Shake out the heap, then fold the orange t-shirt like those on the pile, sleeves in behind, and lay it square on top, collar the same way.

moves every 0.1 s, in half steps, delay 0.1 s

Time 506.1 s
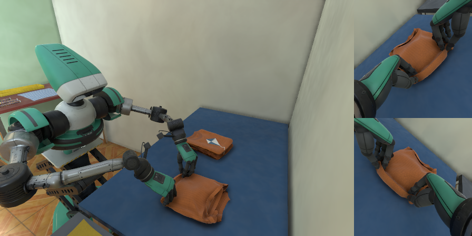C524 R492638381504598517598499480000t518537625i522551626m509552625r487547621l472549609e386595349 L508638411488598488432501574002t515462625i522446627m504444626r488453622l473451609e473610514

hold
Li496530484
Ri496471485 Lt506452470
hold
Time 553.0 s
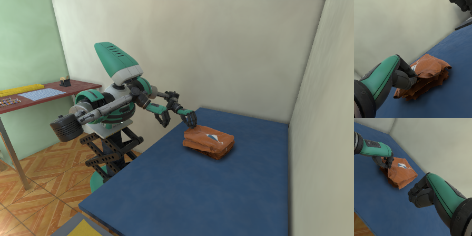C524 R486605470526597497596474487000t514539623i521548625m504549625r488551621l472553609e391582415 L523622496538580453443560555000t513460623i519452625m504454625r487453622l472451609e492614617

L510478494511504522500e521470482
L510478494512504520500
L506486497508504514500i501513495
R500498500
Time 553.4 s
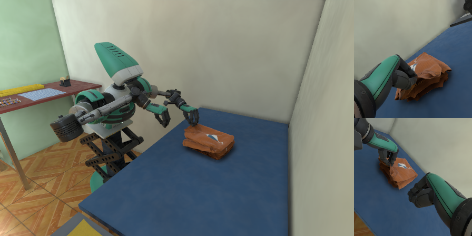C524 R486605470526597497596474487000t514539623i522548625m504549625r488551621l472553609e391582414 L524617495524588460436545562000t512460623i518452625m503454625r487453622l472451609e497608613

hold
Ri500502500 Lm502506497
hold
hold
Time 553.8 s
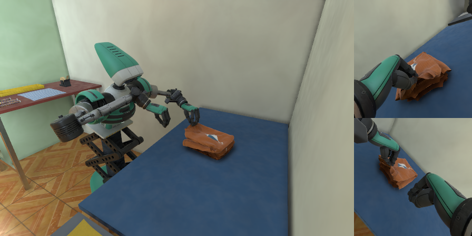C524 R486605470526597497596474487000t514539623i522548625m504549625r488551621l472553609e391582414 L524617495522589460436544563000t514459623i522453625m504453626r487453622l472451609e497608613

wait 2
L500498500
L501494498503500504500
L504490497503502506500
L505486496506502510500
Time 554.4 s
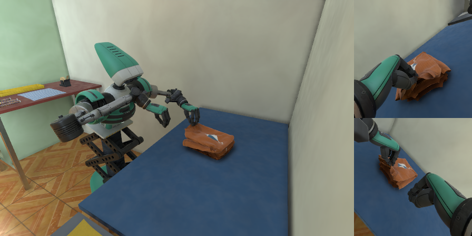C524 R486605470526597497596474487000t514539623i521548625m504549625r488551621l472553609e391582414 L525616495520590461436542564000t514459623i522453625m504453626r487453622l472451609e497608612

L506484497508504514500
L510480494509506516500
L513476493510506519500
L514474492509506521500
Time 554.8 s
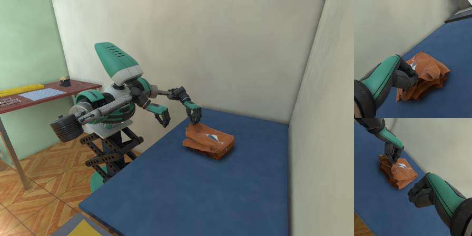C524 R486605470526597497596474487000t514539623i521548625m504549625r488551621l472553609e391582414 L526613494509594466434531568000t514459623i522453625m504453626r487453622l472451609e500605607

L515474490511506522500
L516476488511506522500
L517474486512506520500
L518474487510506519500
